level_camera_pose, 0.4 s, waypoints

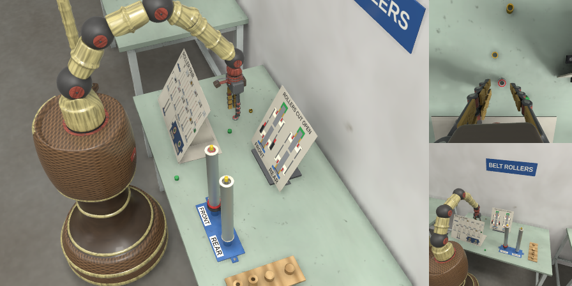R 44 1481 1592, 1 100 0, 33 0 -94, 48. Base. Camera 1539, -2 73 68, 100 3 0
R511870648501600500533500406048 B500500500

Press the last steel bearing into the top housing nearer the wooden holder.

R512879646501600500533500406035
